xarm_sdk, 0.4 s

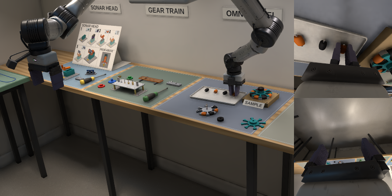R 630 -55 1204, 0 0 -100, 0 -100 0, 94. L -281 154 843, 0 0 -100, -11 99 0, 17. Base. Camera 1293 938 1600, -69 -60 -39, -61 78 -11
right.set_servo_cartesian([630.3, -55.4, 1204.1, 180.0, 0.0, 0.0])
right.set_gripper_position(850)
left.set_servo_cartesian([-281.0, 153.8, 843.5, -180.0, 0.1, -173.9])
left.set_gripper_position(151)
base.move(0.0, 0.0, 0.0)

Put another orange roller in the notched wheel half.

left.set_servo_cartesian([-279.2, 153.7, 863.6, -180.0, 1.1, -168.8])
left.set_gripper_position(106)
